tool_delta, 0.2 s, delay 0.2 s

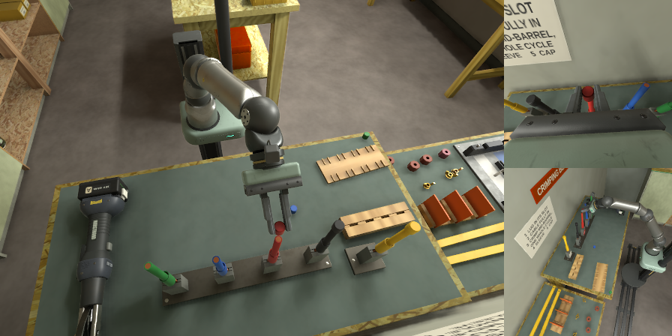R 59 509 179, 18 53 -83, -98 0 -21, 22. Base. Camera 1938, 1 85 53, 100 -1 0

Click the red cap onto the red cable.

R506502511500500500494 B500500500
